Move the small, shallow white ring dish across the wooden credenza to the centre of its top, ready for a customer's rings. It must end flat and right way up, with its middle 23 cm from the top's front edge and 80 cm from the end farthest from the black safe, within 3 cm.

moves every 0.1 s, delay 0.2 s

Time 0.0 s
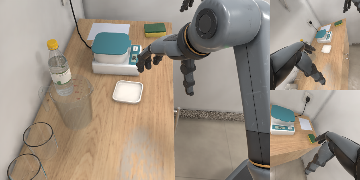C546 R550624461500600499436500576096t517487622i529606624m506607625r482607621e649586478 L516603358500600499564499424096t517513622i529394623m506393625r482393621e564620288

hold
Lt500501499i500498499
Lt500508497i501491496m500495498r500498499
Lt500516492i502484491m500490494r499492495
Lt500519488i502479485m500482487r498485490
Lt500516488i502483487m500482486r498483488
Lm500487490
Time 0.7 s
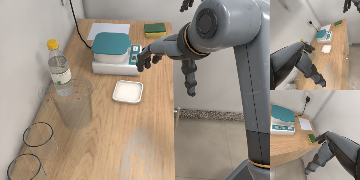C546 R550624461500600499435500576096t517487622i529606624m506607625r482607621e649586478 L516603358500600499564499424096t517521619i530387621m506388622r482390619e564620288

Lt500505496i501496495m500493495r499492494
Lt500502498m500497498r499494495
Lt500500499i500501500m500500501r500498499
L498505505500498500500t500495503i499509507m500507505r501506504
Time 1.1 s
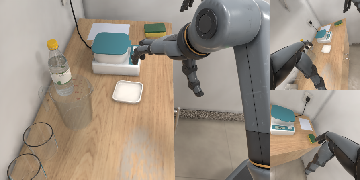C546 R550624461500600500435500576096t517487622i529606624m506607625r482607621e649586478 L516603358500600499564499424096t517536607i532371607m506370608r480372607e564620288

L494512513500494500500t500491508i499511509m500512509r501510508
L489521523500491501500t500491509i500501501m500502501r501506505
L485529533501489501500t500487507i500506503m500505502r501505504
L482534538501488501500t500500501i500503503m500503503
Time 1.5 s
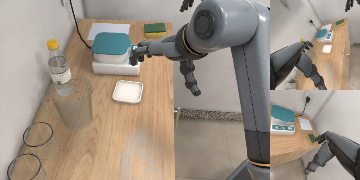C546 R550624461500600500436500576096t517487622i529606624m506607625r482607621e649586478 L514606361500600499568499426096t517532610i531378613m506376613r480376610e564620288

L481536539501488501500t500497502i500502502m500501501
L482536539501487501500t500487506i500507503m500503501
L482535539501487501500t500500499i500502500m500501500e486468510
L482535540501488501500t500505497i500499500m500501502
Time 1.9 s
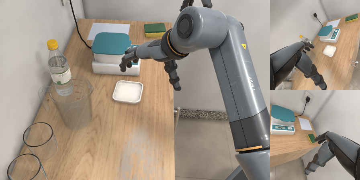C546 R550624461500600500436500576096t517487622i529606624m506607625r482607621e649586478 L507620376500600499579500439096t517524617i531381616m506379616r481381614e561615289

L482536541502488501500
L483534538502488501500
L485530531501489501500
L485527526501490502500e498429551
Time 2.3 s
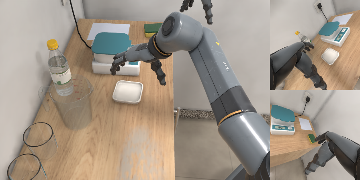C546 R550624461500600500436500576096t517487622i529606624m506607625r482607621e649586478 L499636393499600499589500455096t517524617i530382616m506380617r481381614e554597297

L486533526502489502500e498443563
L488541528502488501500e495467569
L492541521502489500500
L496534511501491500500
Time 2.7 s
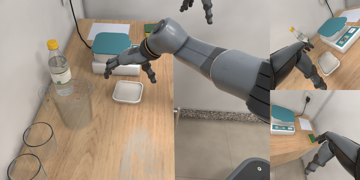C546 R551624461499600500435500576096t517487622i529606624m506607625r482607621e649586478 L492651406498600499596502472096t517525616i530382616m506380617r481381614e551566327

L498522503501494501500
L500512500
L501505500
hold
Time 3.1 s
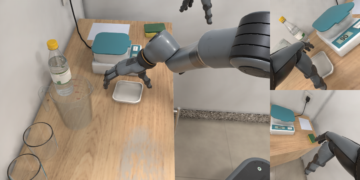C546 R550624461500600499436500576096t517487622i529606624m506607625r482607621e649586478 L490664411498600500598502483096t517525616i530382616m506380617r481381614e549566337

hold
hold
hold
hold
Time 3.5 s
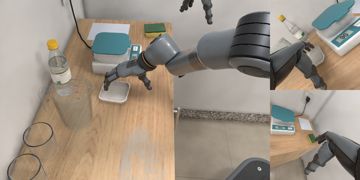C546 R550624461500600499436500576096t517487622i529606624m506607625r482607621e649586478 L490665411497600500599503483096t517525616i530382616m506380617r481381614e549567338

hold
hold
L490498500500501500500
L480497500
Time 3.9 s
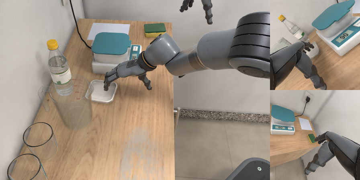C546 R550624461500600500435500576096t517487622i529606624m506607625r482607621e649586478 L490665411497600500598503483096t517525616i530382616m506380617r481381614e549567338

L478498499500502500500
L482498500
L490500500
L497502500
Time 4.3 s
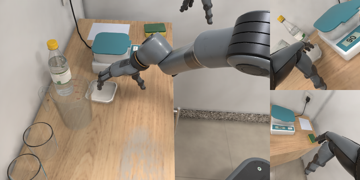C546 R550624461500600500436500576096t517487622i529606624m506607625r482607621e649586478 L482664411497600500598503481096t517525616i530382616m506380617r481381614e548567340

hold
hold
hold
hold
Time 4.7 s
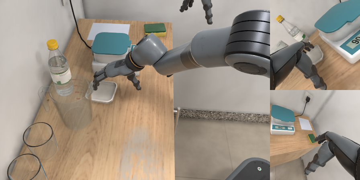C546 R550624461500600500436500576096t517487622i529606624m506607625r482607621e649586478 L481665411497600500598503481096t517525616i530382616m506380617r481381614e548568341

R500503500
R500507500e500507500 Le501505495
R501511500e500511500 L500499500e502508493
R500513500e500514500 Le503510493
R500514500e500515500 Le504510493
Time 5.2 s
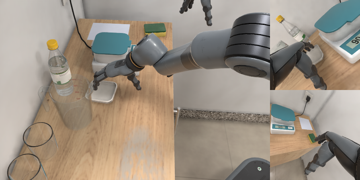C546 R550626461500600499436500576096t517487622i529606624m506607625r482607621e649587478 L481665411497600500598503481096t517525616i530382616m506380617r481381614e548569340

R500517500e500518500 Le504513493
R501519500e500519500 Le504514492
R500520500e500520500 Le504515492
R500520500e500520500 L501500500e504515492
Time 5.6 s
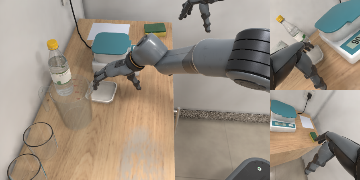C546 R550635461500600500436500576096t517487622i529606624m506607625r482607621e649596478 L480665411497600501598503481096t517525616i530382616m506380617r481381614e550575336

R500519500e500520500 Le504516492
R501518500e500519500 Le503516493
R500516500e500517500 Le503514494
R500514500e500515500 L500500500e502512496
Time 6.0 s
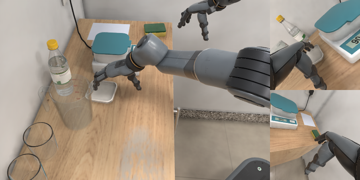C546 R550642461500600499436500576096t517487622i529606624m506607625r482607621e649603478 L481665411497600501598503481096t517525616i530382616m506380617r481381614e551581334

R500512500e500512500 Le502510497
R500509500e500509500
R500505500 L500500500
hold
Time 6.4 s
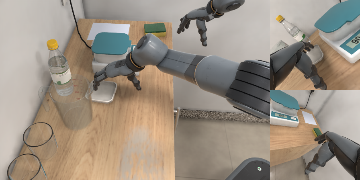C546 R550648461500600500436500576096t517487622i529606624m506607625r482607621e649610478 L480665411497600500598503481096t517525616i530382616m506380617r481381614e552587331

hold
hold
L484499501e496507504
L469498501e493510512
R500500500 L466500500e494507517
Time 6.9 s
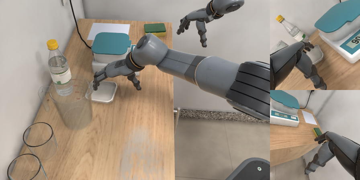C546 R550649461500600500436500576096t517487622i529606624m506607625r482607621e649611478 L480665411497600500598503481096t517525616i530382616m506380617r481381614e551588332

L471499501501501500500e496504517
L484500501
L495502500
L499502499
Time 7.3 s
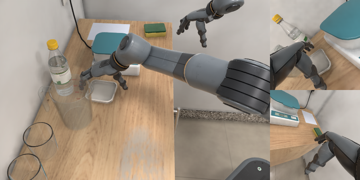C546 R550649461500600500436500576096t517487622i529606624m506607625r482607621e649611478 L467665411498600501598502480096t517525616i530382616m506380617r481381614e549590338

hold
hold
hold
hold
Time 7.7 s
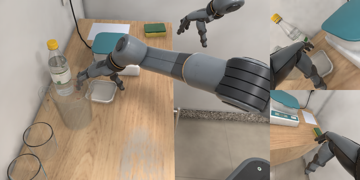C546 R550649461500600500436500576096t517487622i529606624m506607625r482607621e649611478 L466665411497600501598503480096t517525616i530382616m506380617r481381614e549591339

L500502500500499500500
L499505500
L498506500499499500500
L498505501
L499505501
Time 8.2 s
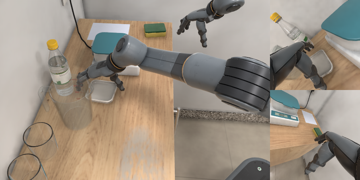C546 R551649461500600500436500576096t517487622i529606624m506607625r482607621e649611478 L466666411497600501598503481096t517525616i530382616m506380617r481381614e549591340

L500505500
L500505499
L500506499
L500506500
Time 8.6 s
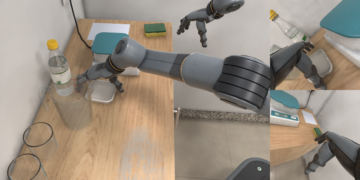C546 R550649461500600500436500576096t517487622i529606624m506607625r482607621e649611478 L465669411497600500598503481096t517525616i530382616m506380617r481381614e549591341

L500505501
L500505500
L501505500
L501505500
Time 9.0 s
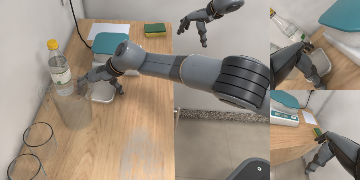C546 R550649461500600499436500576096t517487622i529606624m506607625r482607621e649611478 L465671411497600500598503481096t517525616i530382616m506380617r481381614e548592342

L500505500
L500499500
hold
hold
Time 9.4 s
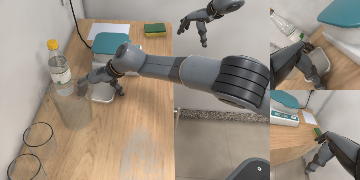C546 R551649461500600500436500576096t517487622i529606624m506607625r482607621e649611478 L465673411498600500598503481096t517526616i530382616m506380617r481381614e548592342

hold
hold
hold
L500497500
L500494500t500497501i500504502m500504502r500503502
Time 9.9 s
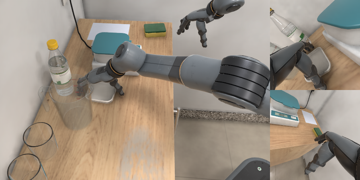C546 R551649461500600499436500576096t517487622i529606624m506607625r482607621e649611478 L465672411497600500598503481096t517526616i530382616m506380617r481381614e548592342

L500494500t500491504i499509506m500509506r501508505
Lt500488506i499512507m500512507r501512507
Lt500490505i499513506m500512505r501512505
Lt500496502i499514504m500513502r501511503
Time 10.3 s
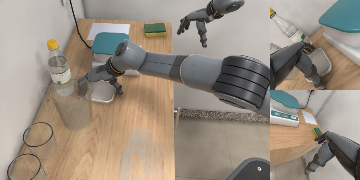C546 R551649461500600500436500576096t517487622i529606624m506607625r482607621e649611478 L465670411497600500598503481096t517518619i530389621m506388623r482389618e548592342

Lt500495502i499510502m500512501r501510501
L501500500t500498501i500502501m500499500
Lt500487504i500503501m500498500
Lt500476505i499510502m500501500r500502500
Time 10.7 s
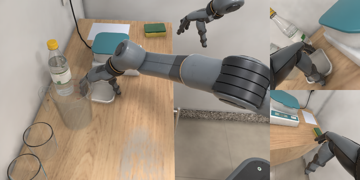C546 R550649461500600500436500576096t517487622i529606624m506607625r482607621e649611478 L465671411497600500598503481096t517515621i528400625m506400625r483400621e548592342

Lt501469506i499515503m500507501r500503501
Lt501471505i499515503r500505501
Lt501471504i499517502m500508500
hold
Li499517502m500507500
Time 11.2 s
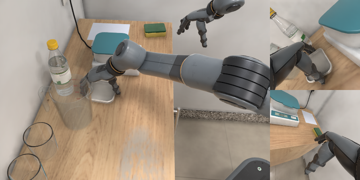C546 R551649461500600500436500576096t517487622i529606624m506607625r482607621e649611478 L465670411497600500598503481096t516512622i529399625m506399625r483399621e548592342

hold
L500499500
L500494500
L502487499
L508482498
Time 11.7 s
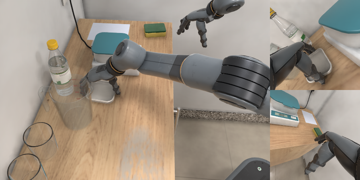C546 R550649461500600499436500576096t517487622i529606624m506607625r482607621e649611478 L465670411497600500598503481096t516512622i528400625m506399625r483399621e549591341

L512482496
L509488497
hold
hold
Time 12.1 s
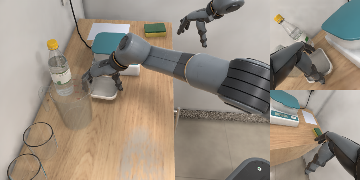C546 R551649461500600499436500576096t517487622i529606624m506607625r482607621e649611478 L469663410497600501598503481096t516512622i528400625m506399625r483399621e550590337

hold
L512499497
L525498491
L533498481
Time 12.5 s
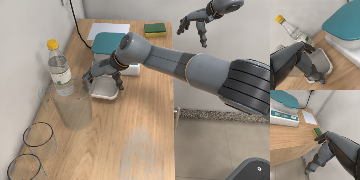C546 R550649461500600499436500576096t517487622i529606624m506607625r482607621e649611478 L469663410497600500598503481096t516511622i528400625m506399625r483399621e550589336

L536499472t502472505
L530500464
L521501458
L511502455e505574446
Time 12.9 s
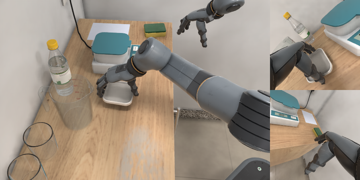C546 R551649461500600499435500576096t517487622i529606624m506607625r482607621e649611478 L484662398496600501598504482096t517512622i528400625m506399625r483399621e552598312

L503501452e512567460
L495500450499500500500
L490500450
L486500451
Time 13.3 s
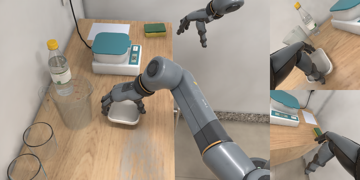C546 R550649461500600499436500576096t517487622i529606624m506607625r482607621e649611478 L487663378497600501598504481096t517512622i528400625m506399625r483399621e557627293

L483500452
L480500453e515514489
L479500455e513510491
L478501456e509507494
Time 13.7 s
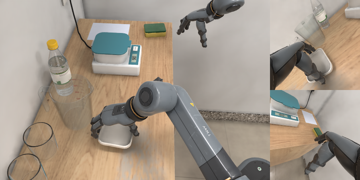C546 R550649461500600499436500576096t517487622i529606624m506607625r482607621e649611478 L481663360497600501598503481096t517512622i528400625m506399625r483399621e563637287

L477502458e506504496
L478505464
L483509471t501472505i499515503r500506501
L489511482
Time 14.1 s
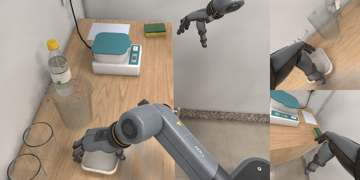C546 R550649461500600499435500576096t517487622i529606624m506607625r482607621e649611478 L471664341497600501598503481096t517512622i528400625m506399625r483399621e567641284

L494512490
L497510496
L500508499
hold
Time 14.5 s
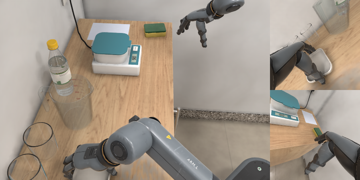C546 R550649461500600500436500576096t517487622i529606624m506607625r482607621e649611478 L467669334497600500598503481096t517512622i529399625m506399625r483399621e568643284

L501501501
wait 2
L500500500
L500499500t500480504i500512502m500505501r500504501
Lt500493502i500504501m500502500r500501500
